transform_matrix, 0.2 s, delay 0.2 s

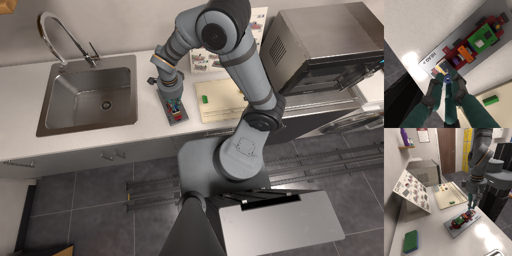R 383 187 95, 0 -1 -100, 97 26 0, 16. Base. Camera -5 161 767, 36 -5 -93, -15 -99 0
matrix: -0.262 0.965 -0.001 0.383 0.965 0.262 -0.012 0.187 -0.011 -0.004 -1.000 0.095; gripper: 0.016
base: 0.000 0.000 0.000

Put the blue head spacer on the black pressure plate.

matrix: -0.250 0.968 0.002 0.383 0.968 0.250 -0.003 0.190 -0.004 0.001 -1.000 0.085; gripper: 0.000
